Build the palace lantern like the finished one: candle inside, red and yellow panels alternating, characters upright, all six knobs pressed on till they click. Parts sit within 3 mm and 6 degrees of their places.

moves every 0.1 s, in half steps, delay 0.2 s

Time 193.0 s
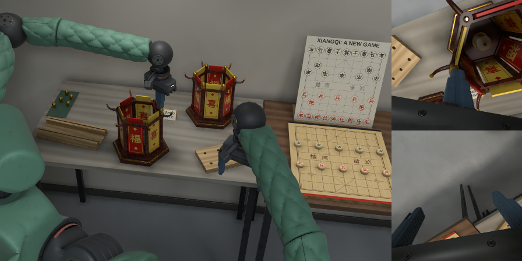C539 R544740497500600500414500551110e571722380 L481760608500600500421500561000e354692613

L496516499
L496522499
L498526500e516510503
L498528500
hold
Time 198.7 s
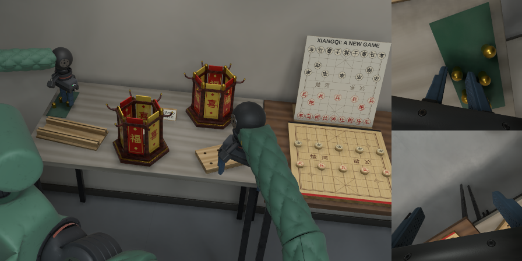C539 R543740497500600500414500551110e571722380 L379808675500600500421500561030e275729606

hold
L500496498
hold
hold
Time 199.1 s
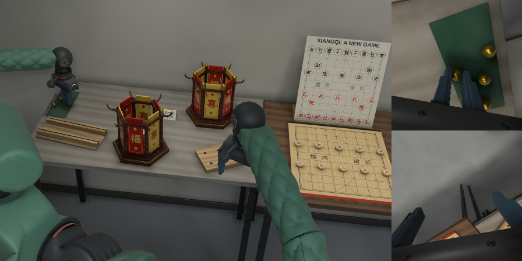C539 R543740497500600500414500551110e571722380 L379808675500600500421500561016e275729606

hold
L498478500
L498456498e508482501
L501428496
L505404493
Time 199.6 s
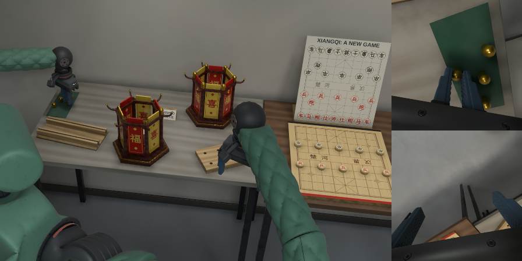C539 R543740497500600500414500551110e571722380 L379806675500600500421500561016e274729606

L518398481e516468503
L532408469e520464503
L551420454e531466509
L561440444e536470512
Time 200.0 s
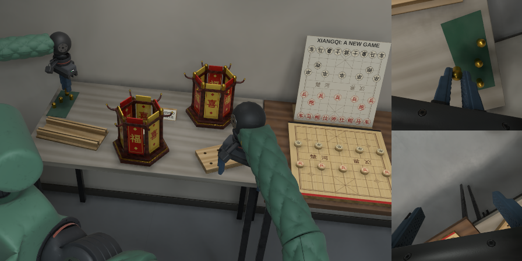C539 R543740497500600500414500551110e571722380 L380788673500600500421500561016e274723604

L568454437e540472515
L573462432e548474518
L573464430e550470517
L571466431e554472518
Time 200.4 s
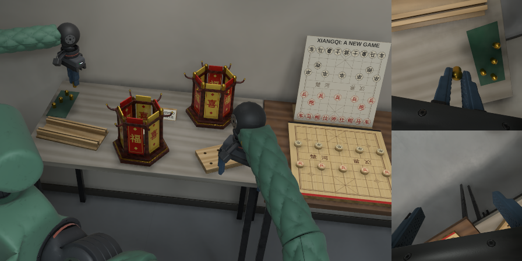C539 R544740497500600500414500551110e571722380 L394774661500600500421500561016e280715605

L571466431e554474518
L571466431e558470516
L571466433e562468515
L571466433e565468513
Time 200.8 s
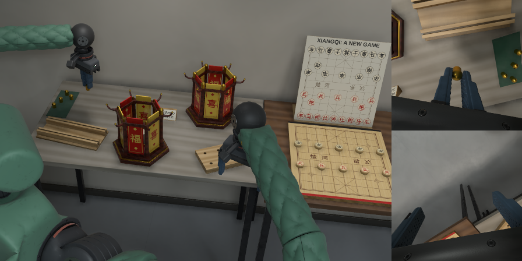C539 R544740497500600500414500551110e571722380 L410767646500600500421500561016e289709608

L571464431e567468512
L571464433e569470512
L571466433e573468511
L571468431e576468507
